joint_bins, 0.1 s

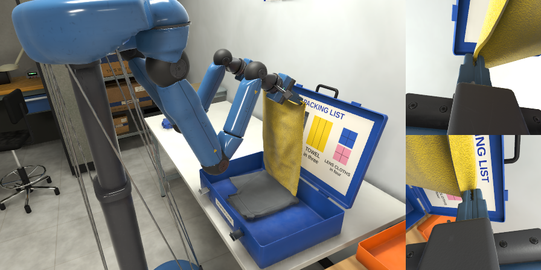R joints -11 15 135 -10 -96 -84, 576 -160 497, 82 -2 -57, 57 -2 82, 3. L joints -25 20 131 -20 -96 -79, 582 65 521, 85 -2 -53, -53 1 -85, 4. Torso joints 842. Base. Camera -133 -923 850, 35 83 -43, 91 -42 -7

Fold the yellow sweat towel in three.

128 127 124 129 128 129 0 129 128 125 131 126 129 12 128 128 128 128
